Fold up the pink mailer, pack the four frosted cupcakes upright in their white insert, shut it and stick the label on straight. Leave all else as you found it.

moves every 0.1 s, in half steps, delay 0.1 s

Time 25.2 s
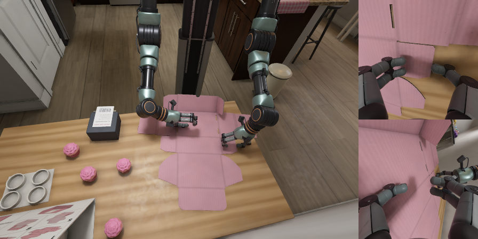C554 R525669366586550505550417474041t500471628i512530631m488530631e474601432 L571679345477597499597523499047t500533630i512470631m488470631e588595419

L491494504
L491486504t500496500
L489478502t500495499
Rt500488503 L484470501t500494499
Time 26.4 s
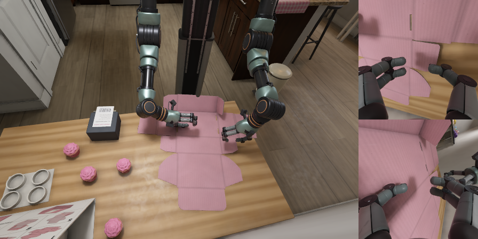C554 R525669366587550505549417474041t500471629i512530631m488530631e474601432 L570669345470595500595530499040t500526628i512470631m488470631e591597422

L521552499499500510500
L500532500499500510500t500503501
L486510500499500510500
L486500500
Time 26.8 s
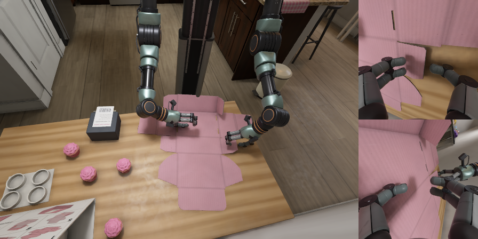C554 R525669366586550505550417474041t500471628i512530631m488530631e474601432 L573677345462593500593538499044t500530629i512470631m488470631e594595419

hold
hold
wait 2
L487498499501500504500
L477494498500500507500
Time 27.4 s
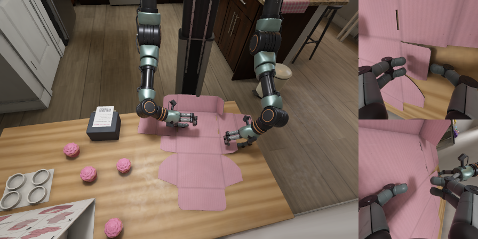C554 R525669366586550505549417474041t500471628i512530631m488530631e474601432 L571677345461592500592539499044t500531629i512470631m488470631e593595419

L473492496500500507500
L475490498501500509500
L477478498500500512500
L480468499501500516500
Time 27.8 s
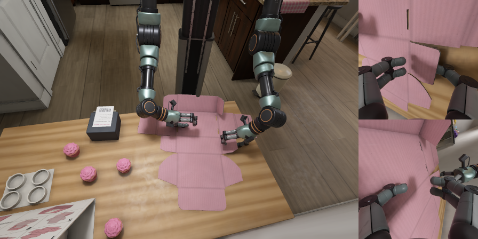C554 R525669366586550505550417474041t500471628i512530631m488530631e474601432 L566675345456590500590544499045t500531629i512470631m488470631e592594418

L476460499501500521500
Rt500487503 L468458499500500522500
L460462500500500522500
L452470500500500522500
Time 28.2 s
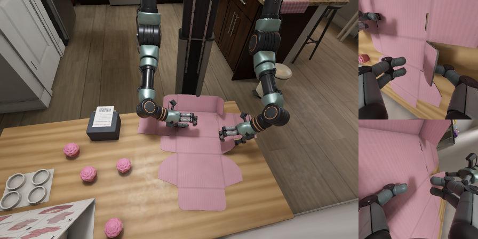C554 R525669366586550505550417474041t500471628i512530631m488530631e474601432 L561668345444583501583556499045t500532630i512470631m488470631e593595420

L447482499500500522500t500498500
L444492498500500519500
L446506497500500514500
L446516497
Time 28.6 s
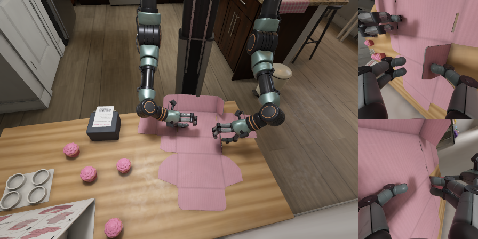C554 R525669366586550505550417474041t500471628i512530631m488530631e474601432 L550663345433574501574567499045t500531630i512470631m488470631e591595420

L456526498501500504500t500499499
L465528497
L475528498499500498500
L483522497499500496500
